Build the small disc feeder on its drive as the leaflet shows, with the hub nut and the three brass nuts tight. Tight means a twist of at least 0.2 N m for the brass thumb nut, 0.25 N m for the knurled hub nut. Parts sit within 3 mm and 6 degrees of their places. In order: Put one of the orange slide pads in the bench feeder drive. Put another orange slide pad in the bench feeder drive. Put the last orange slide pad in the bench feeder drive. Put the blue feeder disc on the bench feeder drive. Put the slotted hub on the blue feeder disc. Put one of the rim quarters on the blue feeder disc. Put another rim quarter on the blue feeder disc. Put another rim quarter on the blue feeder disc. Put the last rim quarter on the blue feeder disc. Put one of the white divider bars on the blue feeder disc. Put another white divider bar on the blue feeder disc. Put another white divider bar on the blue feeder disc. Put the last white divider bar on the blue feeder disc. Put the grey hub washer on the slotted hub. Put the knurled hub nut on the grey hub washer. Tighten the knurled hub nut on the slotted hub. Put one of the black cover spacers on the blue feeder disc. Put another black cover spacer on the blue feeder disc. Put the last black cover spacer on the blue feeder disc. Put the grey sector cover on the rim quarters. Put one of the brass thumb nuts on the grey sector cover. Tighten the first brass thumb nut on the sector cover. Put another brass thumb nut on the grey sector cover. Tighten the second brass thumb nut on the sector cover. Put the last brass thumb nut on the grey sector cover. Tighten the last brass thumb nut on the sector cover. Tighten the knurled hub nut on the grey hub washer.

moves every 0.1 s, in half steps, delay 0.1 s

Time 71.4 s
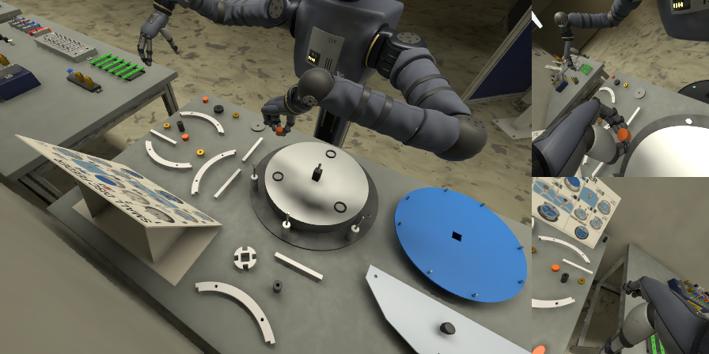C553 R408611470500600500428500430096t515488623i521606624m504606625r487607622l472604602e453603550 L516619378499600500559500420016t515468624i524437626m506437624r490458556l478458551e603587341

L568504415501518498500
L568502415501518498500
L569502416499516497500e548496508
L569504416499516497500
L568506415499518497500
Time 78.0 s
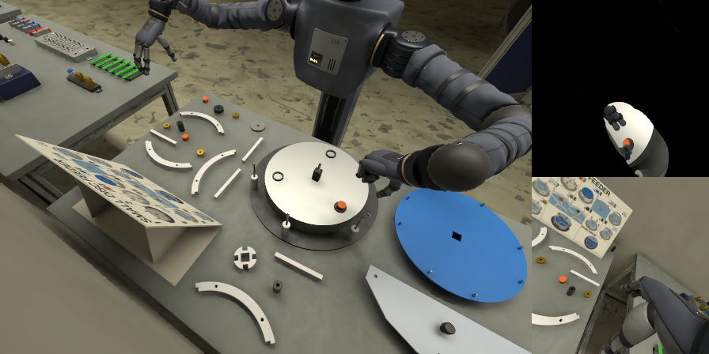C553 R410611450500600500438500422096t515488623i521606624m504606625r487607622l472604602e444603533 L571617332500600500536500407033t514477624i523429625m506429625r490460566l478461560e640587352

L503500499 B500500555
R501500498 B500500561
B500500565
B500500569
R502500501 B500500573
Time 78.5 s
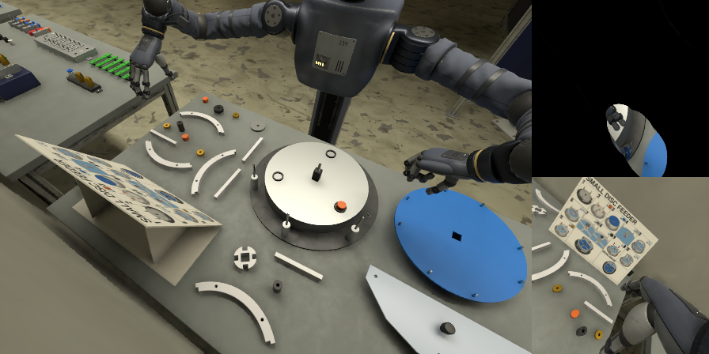C553 R420611415500600500457500410096t515488623i521606624m504606625r487607622l472604602e434603502 L603617335500600500556500417033t514477624i523429625m506429625r490460566l479461560e666587371

B500500577
L502500501 B500500579
B500500581
B500500583
R500498500 L499500502498498499500 B500500585
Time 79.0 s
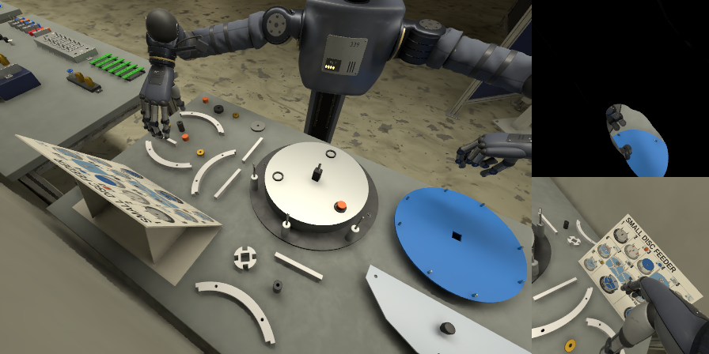C553 R444611374500600500485500401096t515488623i521606624m504606625r487607622l472604602e433603460 L642617351500600500578500437033t514477624i523429625m506429625r490460566l479461560e693587404

B500500585
L502498501500500500500 B500500585
B500500584
R500500500 B500500583
B500500581
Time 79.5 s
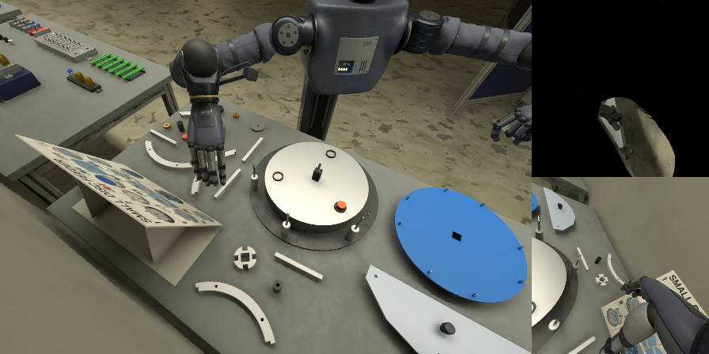C553 R483611339500600500517500401096t515488623i521606624m504606625r487607622l472604602e444603418 L678617379500600500594500465033t514477624i523429625m506429625r490460566l479461560e709587446

L499500502 B500500579
B500500576
B500500572
L498500499 B500500567
B500500563
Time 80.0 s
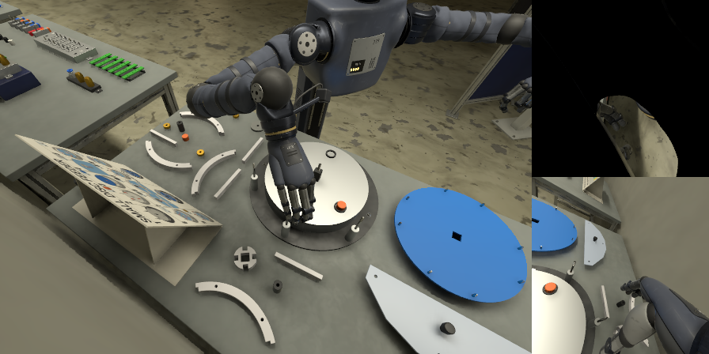C553 R525611319500600500544500410096t515488623i521606624m504606625r487607622l472604602e465603385 L701617414500600500600500493033t514477624i523429625m506429625r490460566l479461560e712587486

B500500558
B500500553
R497500501 B500500547
B500500541
L499500497 B500500534
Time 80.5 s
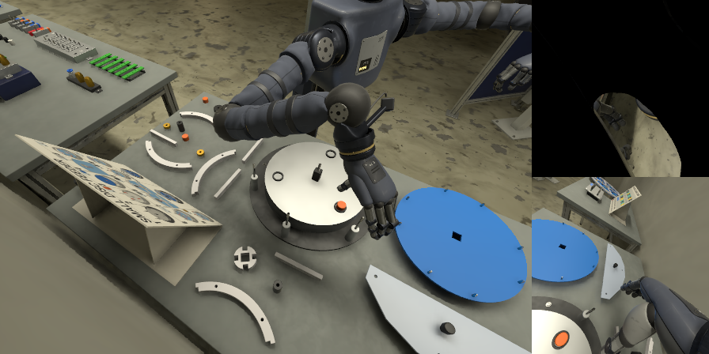C553 R560611313500600500562500422096t515488623i521606624m504606625r487607622l472604602e484603366 L711617443500600500599500515033t514477624i523429625m506429625r490460566l479461560e707587513

B500500528
R498500499 B500500521
B500500514
L499498497 B500500507
R498500499 B504500502
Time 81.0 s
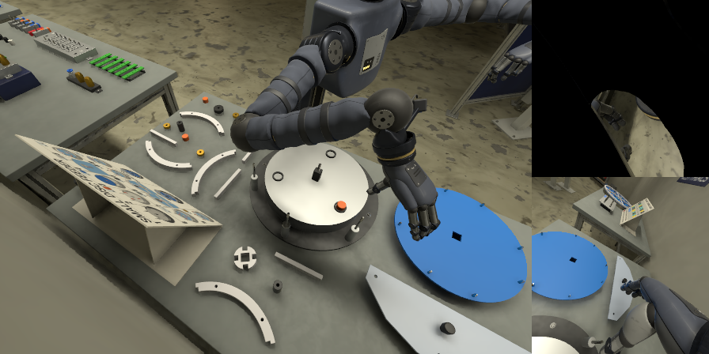C553 R571611313500600500568500426096t515488623i521606624m504606625r487607622l472604602e492603360 L713617453500600500598500521033t514477624i523429625m506429625r490460566l479461560e704587522

B515500500
L503502499 B530500500
B543500500
B553500500
B558500500
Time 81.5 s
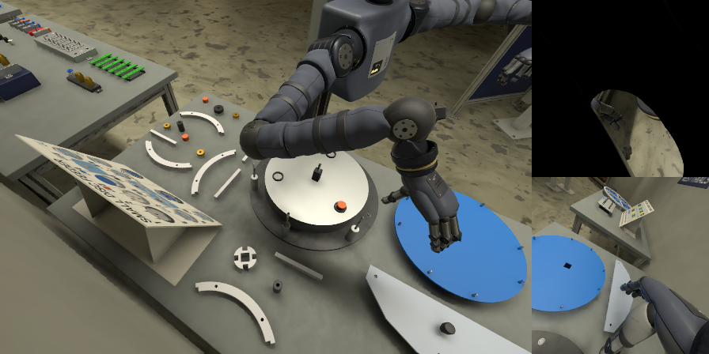C553 R581611302500600500568500426096t515488623i521606624m504606625r487607622l472604602e504603347 L722617442501600500598500522033t514477624i523429625m506429625r490460566l479461560e716587509

B559500500
B556500500
B549500500
B538500500
B524500500
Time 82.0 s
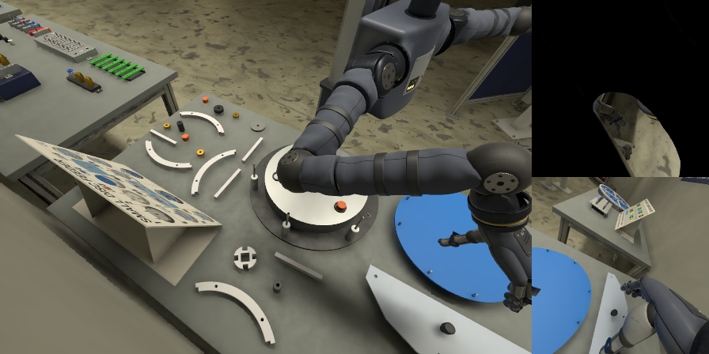C553 R601611280500600500568500426096t515488623i521606624m504606625r487607622l472604602e523603327 L743617420500600500598500522033t514477624i523429625m506429625r490460566l479461560e735587488

R494496506 B509500499
B501500496
B499500489
B499500482
B500500474
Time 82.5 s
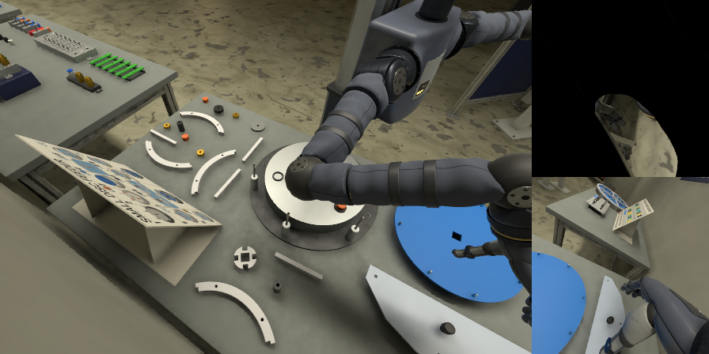C553 R598611278500600500566500425096t515488623i521606624m504606625r487607622l472604602e521603328 L744617414500600500598500519033t514477624i523429625m506429625r490460566l479461560e738587483

R499500497 L499500497500502500500 B500500468
L498498499 B500500461
R496498501500502500500 L498498499 B500500455
R497500501 B500500449
B500500443
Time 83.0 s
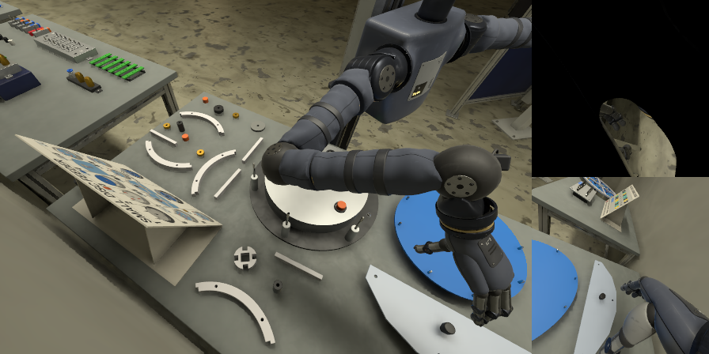C553 R576611280500600500554500416096t515488623i521606624m504606625r487607622l472604602e505603342 L739617395500600500600500505033t514477624i523429625m506429625r490460566l479461560e743587461

B500500438
L498500499 B500500433
R497500501 B500500429
B500500425
B500500423
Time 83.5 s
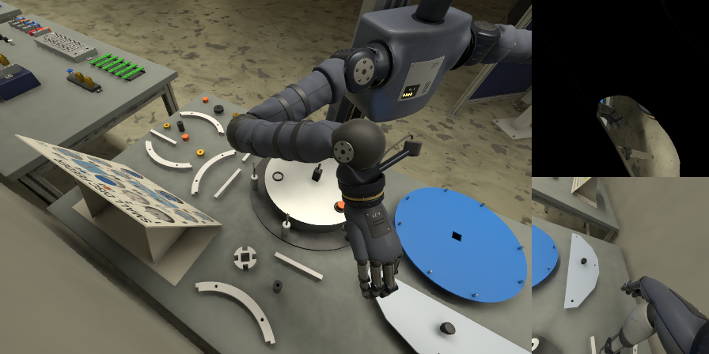C553 R538611291500600500532500405096t515488623i521606624m504606625r487607622l472604602e483603370 L724617363500600500598500480033t514477624i523429625m506429625r490460566l479461560e743587425

B500500420
B500500418
B500500416
B500500415
B500500415
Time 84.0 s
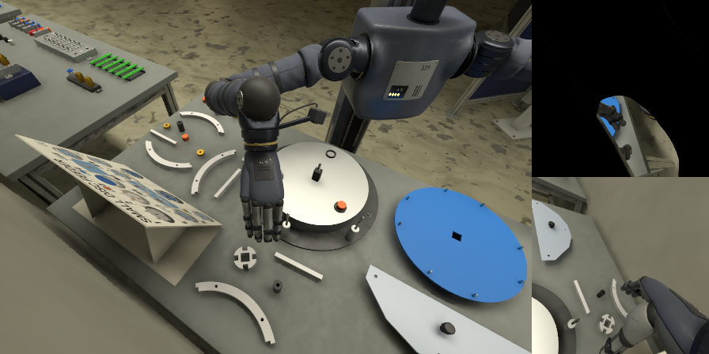C553 R492611322500600500499500400096t515488623i521606624m504606625r487607622l472604602e467603411 L691617327500600500586500449033t514477624i523429625m506429625r490460566l479461560e732587383

B500500415
L500498500 B500500416
B500500418
B500500421
B500500424
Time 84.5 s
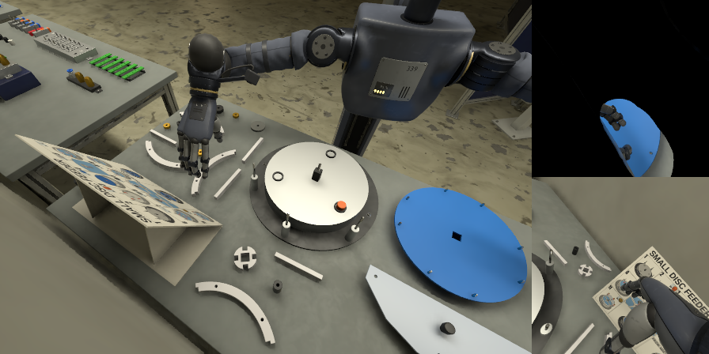C553 R461611362500600500468500405096t515488623i521606624m504606625r487607622l472604602e464603454 L652617305500600500566500425033t514477624i523429625m506429625r490460566l479461560e708587346

B500500427
B500500431
B500500436
B500500441
L502500501 B500500446
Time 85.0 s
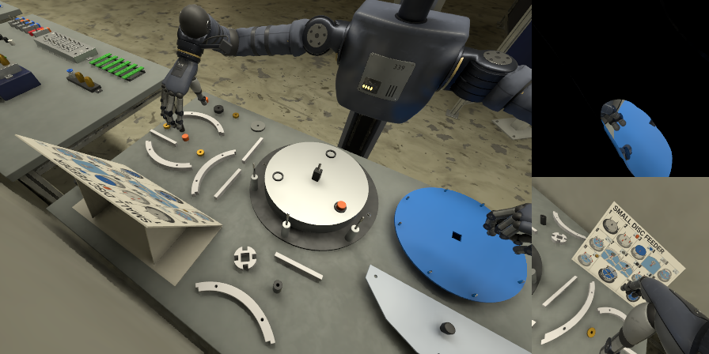C553 R446611397500600500447500415096t515488623i521606624m504606625r487607622l472604602e472603488 L619617298500600500547500412033t514477624i523429625m506429625r490460566l479461560e681587323

R501500498 B500500452
L502500501 B500500458
B500500465
B500500471
L503500499 B500500478
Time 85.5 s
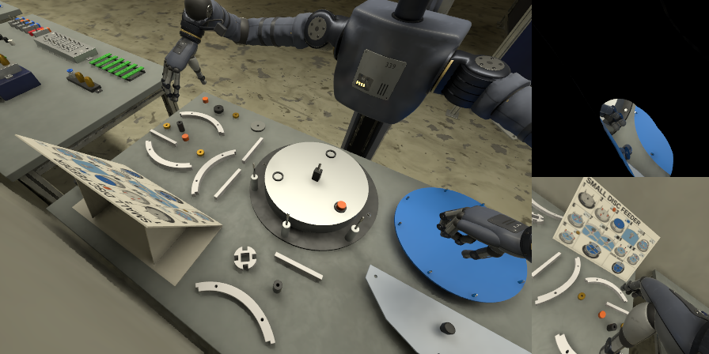C553 R441611424500600500433500426096t515488623i521606624m504606625r487607622l472604602e481603507 L595617297500600500531500405033t514477624i523429625m506429625r490460566l479461560e663587312

R501498498 B500500485
R501498496 L504500499 B500500493
hold
hold
hold
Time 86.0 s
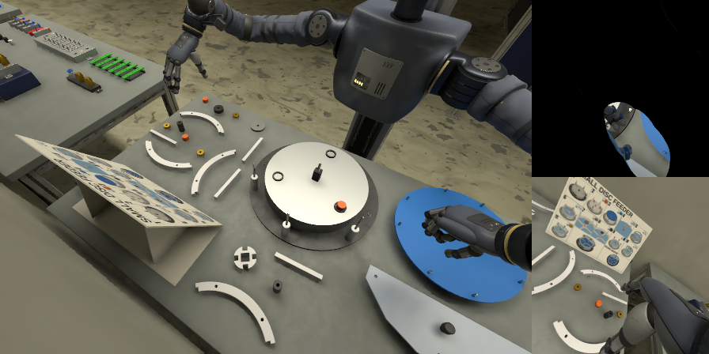C553 R441611428500600500431500428096t515488623i521606624m504606625r487607622l472604602e483603510 L591617297500600500528500404033t514477624i523429625m506429625r490460566l479461560e659587311

hold
hold
Rr500498500
Ri501500500m501500500r500475500l501490505
Ri502500500m502500500r501445484l504460505
Ri502500500r502442458l507438483
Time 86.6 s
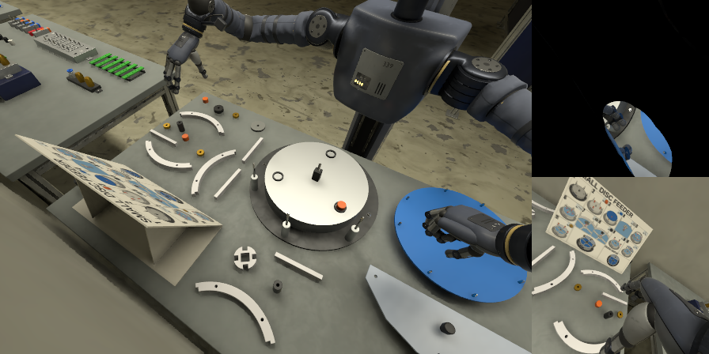C553 R441611428500600500431500428096t515488623i522605624m505606625r488575620l473587609e483603510 L591617297500600500528500404033t514477624i523429625m506429625r490460566l479461560e659587311

Rr502465448l506450456
Rr501490464l503479457
Rl500499478
Rl500501495
R496498499500498500500t500505501i500492501m500495500l500501496
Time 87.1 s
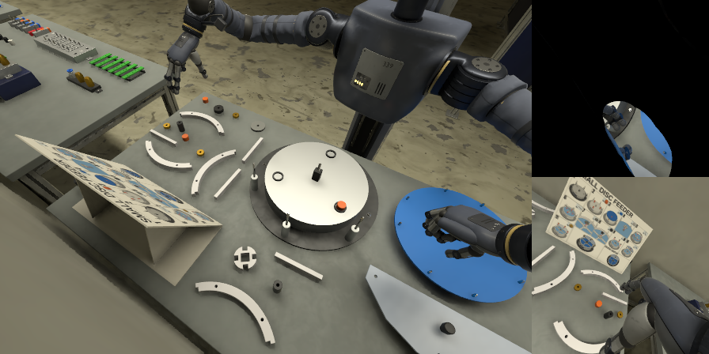C553 R441611428500600500431500428096t515488623i523606624m506606625r490540567l478539563e483603510 L591617297500600500528500404033t514477624i523429625m506429625r490460566l479461560e659587311

R484490486500490500500t500512501i500485501m500488500
R468486470500480500500t500513501i501486500m500488500
R454500454500470500500t500513500i501489500m500488500 L498500499
R449526451500464500500t500512500i500488500m500488500
R461556459500462500500t500513500i500487500m500488500 L500500500
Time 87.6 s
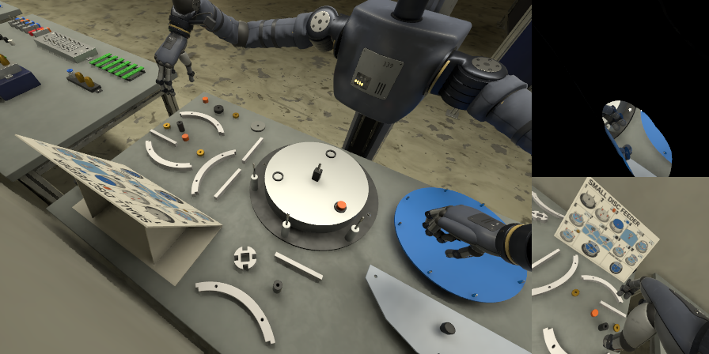C553 R431613418501600500451501413061t515508624i524582625m506586625r490540567l478539560e477607497 L591617297500600500528500404033t514477624i523429625m506429625r490460566l479461560e659587311

R475578474499462502500t500512500i500488500m500488500
R486588487497464501500t500511500i500495500m501488500
R492588493498464499500t500509500i500495500m501495500
R496590494500462500500t500502500m500495500
R497588497499464502500t500502500
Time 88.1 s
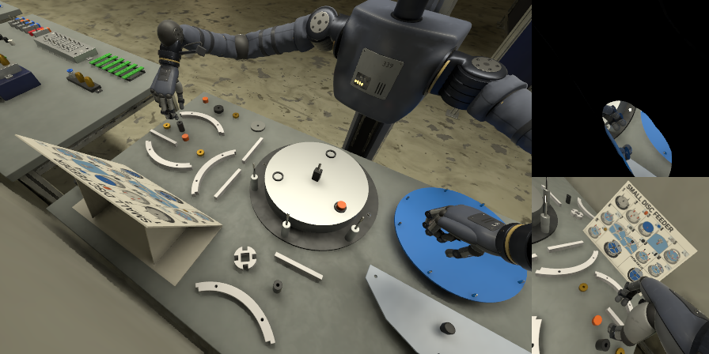C553 R428634415501600500481500402036t515521624i524572625m507574625r490540567l478539560e478615494 L591617297500600500528500404033t514477624i523429625m506429625r490460566l479461560e659587311

R499572497499472502500t500504499i500497499m500496499r500500499l501500499
R498552499500478500500t500502500i500499500m500499500l501500500
R500532500500486500500t500504499i500498499m500497499l500500499
R499518502500492500500t500499500i500501500m500500501l500499500
L500500500
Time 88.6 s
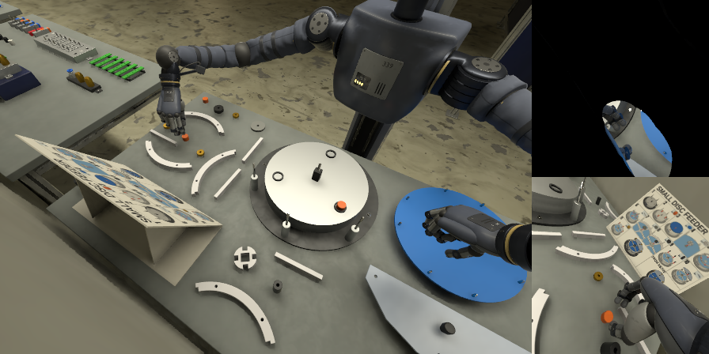C553 R427648415500600500499500400031t515524624i524570625m506570625r490540566l478539559e479620491 L591617297500600500528500404033t514477624i523429625m506429625r490460566l479461560e659587311

R500502500
R501500498
Rm500500499
hold
hold
hold
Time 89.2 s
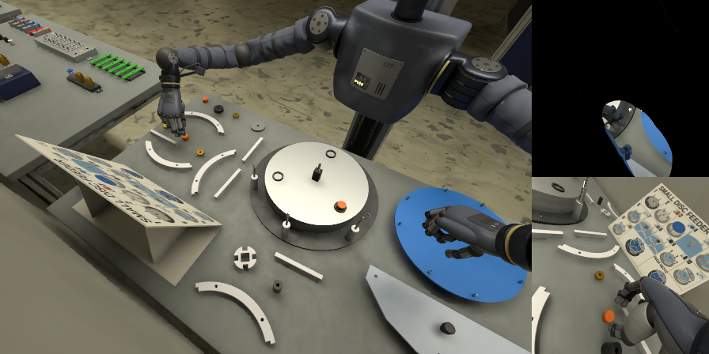C553 R428648415500600500499500400033t515523624i524570625m506571625r490540566l478539559e479620491 L591617297500600500528500404033t514477624i523429625m506429625r490460566l479461560e659587311

hold
hold
R501498503
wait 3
R498514499
R498528499
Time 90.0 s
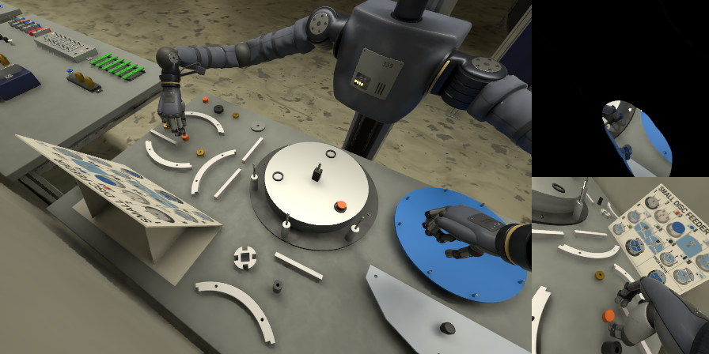C553 R427648415500600500499500400033t515523624i524570625m506571625r490540566l478539559e480620491 L591617297500600500528500404033t514477624i523429625m506429625r490460566l479461560e659587311

R497534501
R497532501
R500526500
R502518501t500503500i500498500m500497500
R500510500t500511500i500490500m500489500
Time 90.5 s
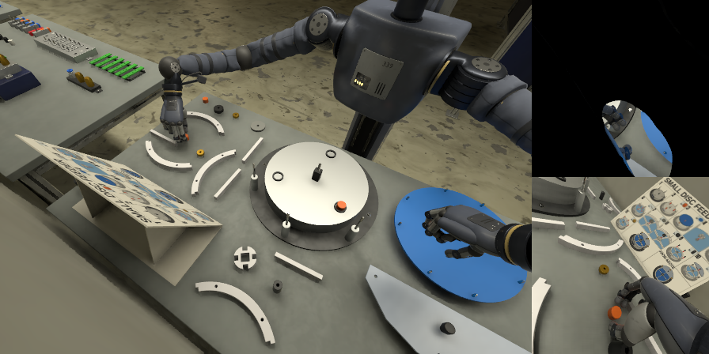C553 R427656415500600500499500400029t515525624i524569625m506569625r490540566l478539559e481623491 L591617297500600500528500404033t514477624i523429625m506429625r490460566l479461560e659587311

Ri500490500m500489500
Rt500501500i499500500m500499500
R500500500500498500500t501507498i499499499m500499499r500500499l501501499
Rt502516495i499495498m500495497r500500497l501500497
R500500500500500500500t502519493i499491497m499491496l501500497
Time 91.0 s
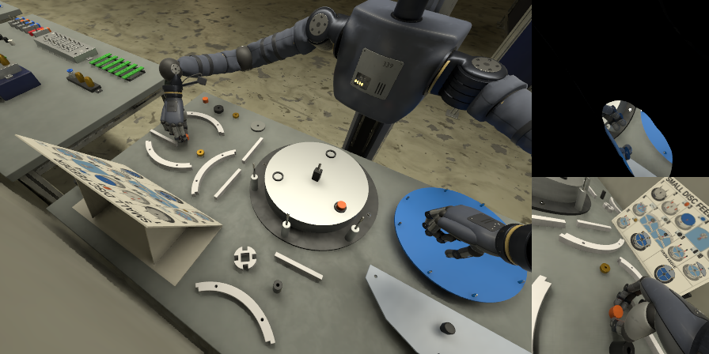C553 R427657415500600500500500400017t516532624i524565625m506564625r490540564l479539558e481623491 L591617297500600500528500404033t514477624i523429625m506429625r490460566l479461560e659587311

Rt501516494i499490497r500500497l501500497
Rt501517494i498489497m499490496r500500497l501501497
hold
Rm500491497r500501497l500500498
Rl500500498
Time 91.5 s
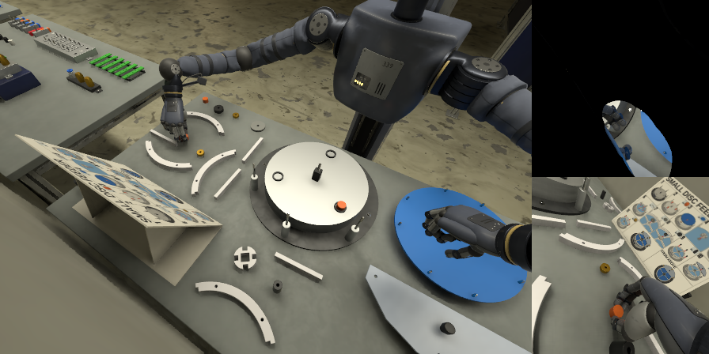C553 R427657415500600500500500400016t515533623i523564625m505562624r490540560l479540554e481623491 L591617297500600500528500404033t514477624i523429625m506429625r490460566l479461560e659587311

hold
R502494501r500501498l500501498
R502472501500498500500
R507446498500492500500
R527430490500480500500t501517494r500501499l500501499
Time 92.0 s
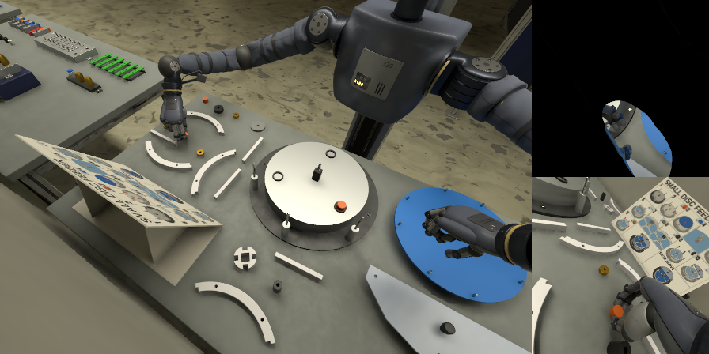C553 R428649415500600500504500400016t515532623i523564625m506562625r490541557l478541551e480621491 L591617297500600500528500404033t514477624i523429625m506429625r490460566l479461560e659587311

R547428480500470500500
R569442471500466500500
R584462466500466500500t500517494r500501499
R592480462500464500500
R592490462501464498500
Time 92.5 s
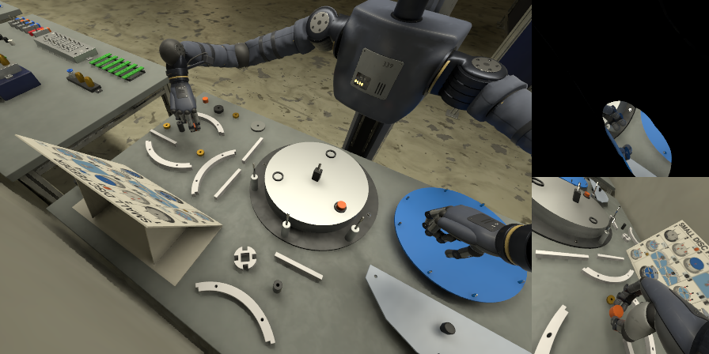C553 R449637406499600500536500407016t515533623i523564625m506562625r490543556l478541551e478620488 L591617297500600500528500404033t514477624i523429625m506429625r490460566l479461560e659587311

R592496460501466498500
R593498458501466498500
R592500456499464497500
R590500455498464499500
R587500450500466500500
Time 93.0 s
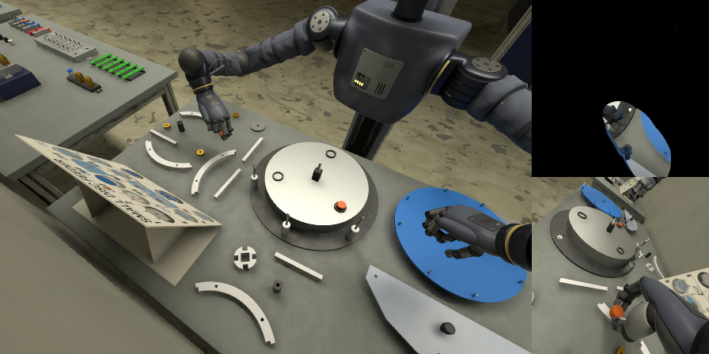C553 R474637395499600500564500423016t515533623i523564625m506562625r490543556l478541551e478624479 L591617297500600500528500404033t514477624i523429625m506429625r490460566l479461560e659587311

R585500445501466498500
R580500439501464498500
R577500436500464500500
R572500432500466500500
R570500427498466499500e504490415
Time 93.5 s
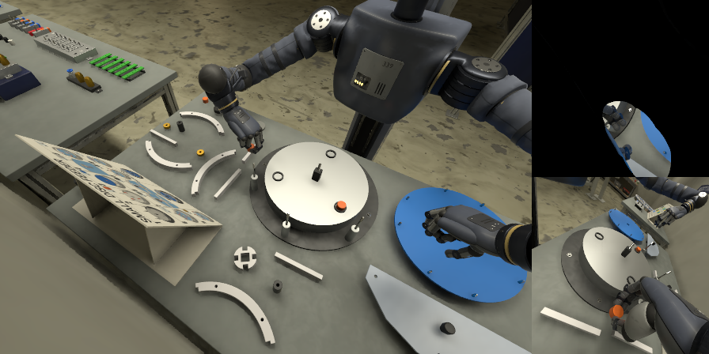C553 R496637378500600500586501448016t514533623i523564625m506562625r490543556l478541551e479627457 L591617297500600500528500404033t514477624i523429625m506429625r490460566l479461560e659587311

R567500424499466497500e502476414
R562500426500466500500
R551500437500472500500
R540500452498480499500
R524502472498488499500
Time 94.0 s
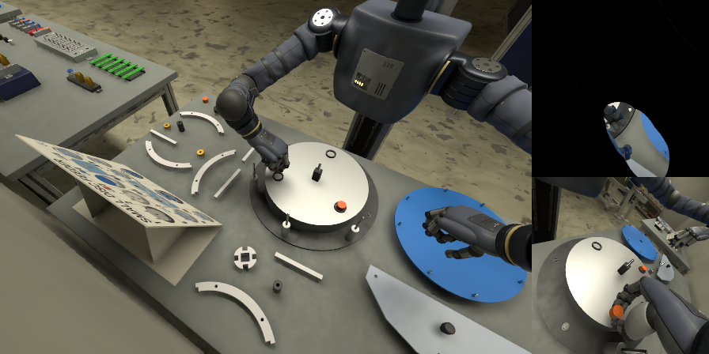C553 R510637361500600500596500472016t514533623i523564625m506562625r490543556l478541551e483623436 L591617297500600500528500404033t514477624i523429625m506429625r490460566l479461560e659587311

R511504487498494499500
R504504495
hold
hold
hold
hold
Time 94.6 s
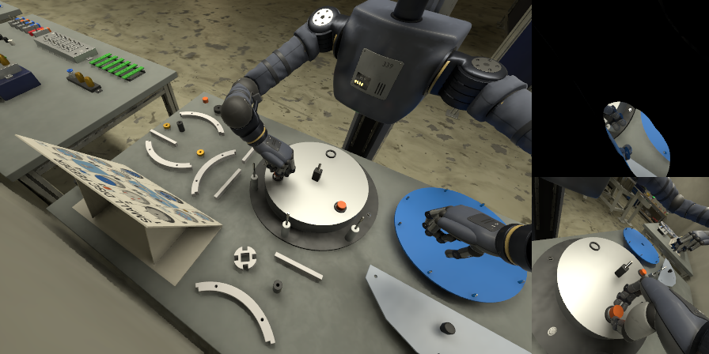C553 R511638360500600500596500473016t514533623i523564625m506562625r490543556l478541551e484623434 L591617297500600500528500404033t514477624i523429625m506429625r490460566l479461560e659587311

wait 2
R500502500
R501504498502500501500
R501506496
R501506498
R500508500
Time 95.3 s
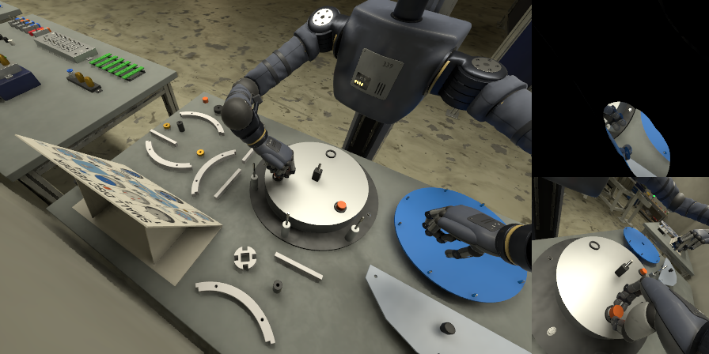C553 R511639360500600501596500473016t514533623i523564625m506562625r490543556l478541551e484623433 L591617297500600500528500404033t514477624i523429625m506429625r490460566l479461560e659587311

R498508499
R498508499
R500510500
Rt501516495i499489497m500491496
R499504502
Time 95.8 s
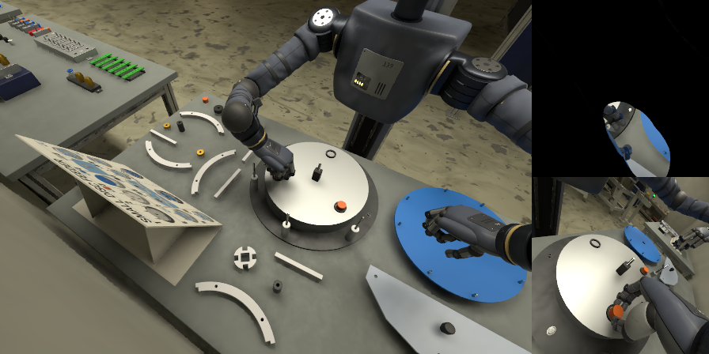C553 R511641359500600500596500473016t514532623i524564625m506562625r490543556l478541551e485624434 L591617297500600500528500404033t514477624i523429625m506429625r490460566l479461560e659587311

hold
hold
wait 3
R499504502
hold
hold
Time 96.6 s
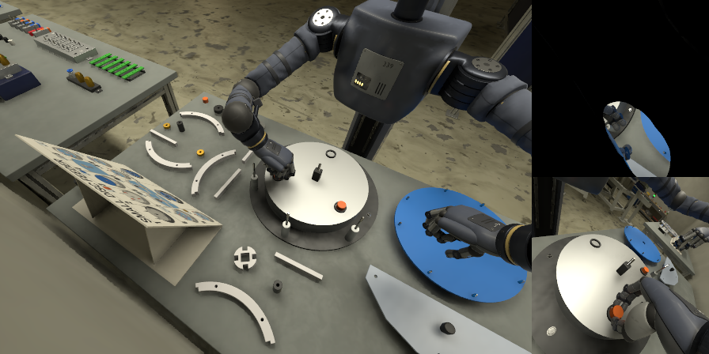C553 R511641360500600500596500473016t514532624i524563625m506562625r490543556l478541551e485624434 L591617297500600500528500404033t514477624i523429625m506429625r490460566l479461560e659587311

R500500500
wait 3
R499502502t501511497i499494498m500495498
R497504501t500502500i500499500m500499500
R497506501t500499500i500501500m500501500
Rt500498500i500503500m500502500
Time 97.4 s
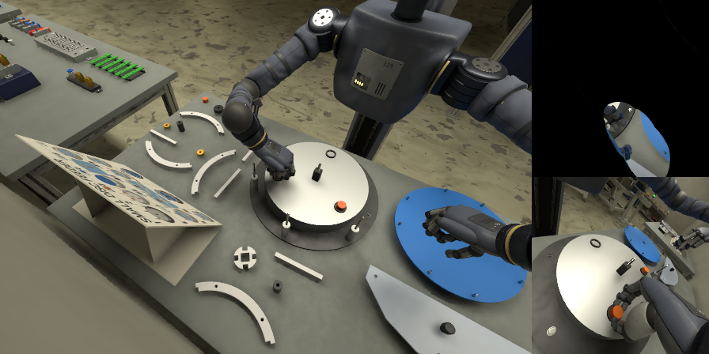C553 R511641360500600500596500473019t514530624i524563625m506563625r490543556l478541551e485624434 L591617297500600500528500404033t514477624i523429625m506429625r490460566l479461560e659587311

Rt500497500i500504500m500504500
Rt501495500i500506500m500507500r500499501l500499501 L498500499
Rt501495500i500505500m500508501r500497503l501497503
Rt501496500m501509502r500498506l500499504
Rm501508502r500499504l500499503
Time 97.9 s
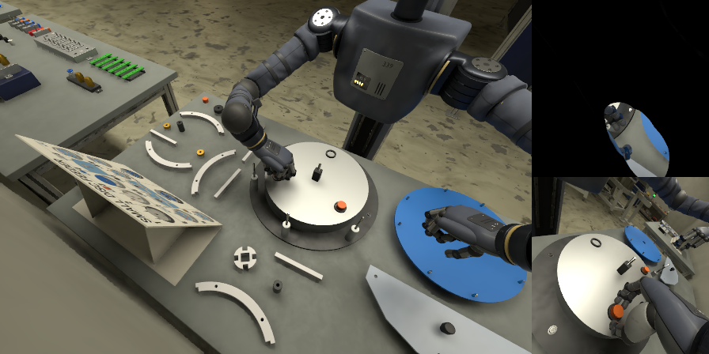C553 R511642360500600500596500473030t515524624i524570625m506568624r490540559l478539553e485624434 L591617297500600500528500404033t514477624i523429625m506429625r490460566l479461560e659587311

R501494503m501508502r500500503l500501504
R497472509m500506502r500500502e488482504
R485454524m500498500r500500502l500500503e471464522
R464464555500504500500m500496500r500500502e465472553
R448484582500506500500r500500502
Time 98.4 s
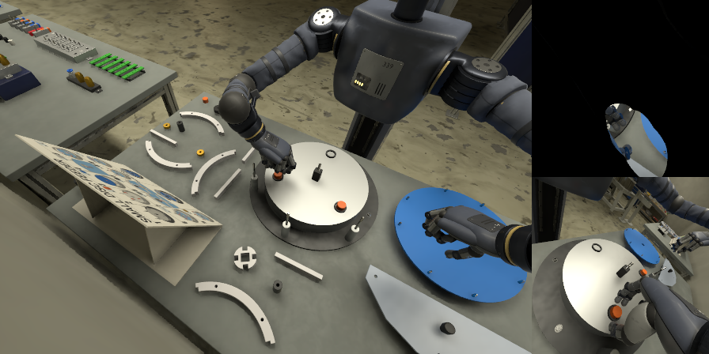C553 R505635368500600501596501471033t515523624i524571625m507572625r490540564l478539558e480619440 L591617297500600500528500404033t514477624i523429625m506429625r490460566l479461560e659587311

R442496594500506500500r500500502l501500501
R442498594500506500500r500500502l501500501e475486603
R443500592501506498500e476472606
R443500590501506498500
R443500592
